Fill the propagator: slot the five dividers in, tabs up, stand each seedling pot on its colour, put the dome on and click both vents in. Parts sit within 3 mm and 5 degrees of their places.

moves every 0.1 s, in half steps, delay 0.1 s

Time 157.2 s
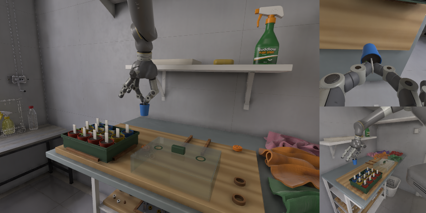C512 R482529429502595530415486551000t500487675i530608670m500508677r470608670e472422317

R462500459497566501500i500498501r500492504e410438507
R460498458498568499500i500496502e405444512
R457498459498572499500i500495502r500495503
R458500457497574501500i500496502r500495502
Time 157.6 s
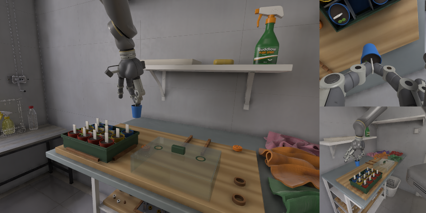C512 R473529419517596524452487587000t500487675i530602673m500508677r470599674e453410319

R458500455497576501500i500496501
R454500452498580499500i500496501
R455502455498580499500
R460508458497574501500
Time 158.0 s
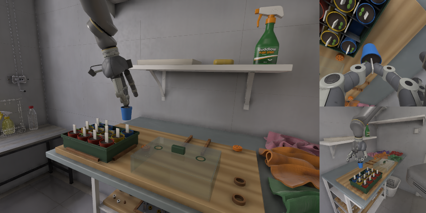C512 R464529409527596510510487599000t500487675i530595676m500508677r470595676e440406321

R471522470497554501500
R485532483497530501500
R494524491499512502500
R498510496
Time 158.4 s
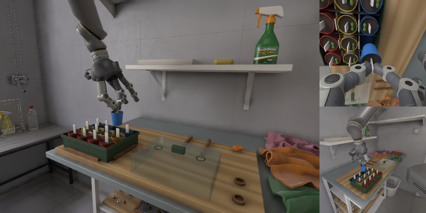C512 R459534403529596499543488589000t500487675i530595676m500508677r470595676e439408325

R498500499500500500500
hold
hold
R500514500501500498500
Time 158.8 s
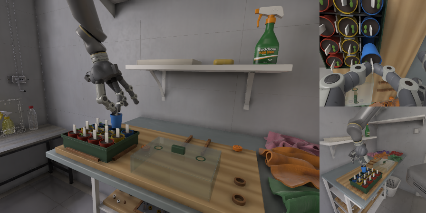C512 R459535403529596498544488589000t500487675i530595676m500508677r470595676e439408325

R500528500
R500538500503500499500
R500542500
R500540500
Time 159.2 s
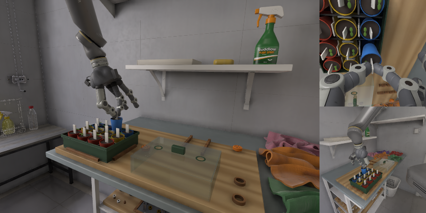C512 R459541403529596500544487589000t500487675i530595676m500508677r470595676e440410329

R500536500500500500500
R500528500
R499520497
R499510497
